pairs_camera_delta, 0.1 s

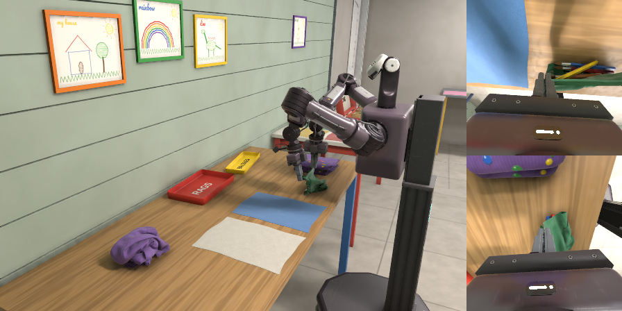R 398 50 1863, 0 95 31, 90 14 -42, 2. L 302 101 1701, 22 96 17, 48 -26 84, 2. Base. Camera 1486, 0 -95 -31

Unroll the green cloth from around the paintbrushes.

R: position x=+2 y=-2 z=-1 rotation rx=+0.2 ry=+0.1 rz=-0.1 grip=-2 | L: position x=+0 y=-2 z=-2 rotation rx=-0.5 ry=+0.0 rz=+0.0 grip=-2 | base forward=+0 left=+0 turn_left=+0.0
